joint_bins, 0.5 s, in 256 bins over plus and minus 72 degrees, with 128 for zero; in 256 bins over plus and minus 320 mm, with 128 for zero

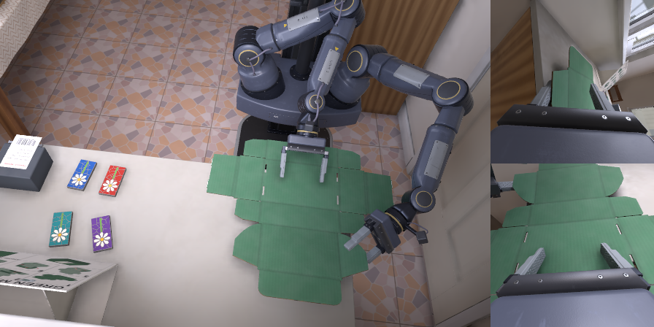R joints -93 80 -70 120 -43 -15 105, 486 14 778, 82 0 -57, 0 -100 0, 110. L joints 29 59 36 67 40 28 -50, 740 153 824, 66 -69 -29, -24 -56 79, 70. Torso joints 339. Base. Camera 1166 -135 1790, -57 -2 -82, -12 99 5

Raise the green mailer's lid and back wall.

128 128 128 128 128 128 128 255 144 136 150 124 125 168 99 162 128 128 128 128
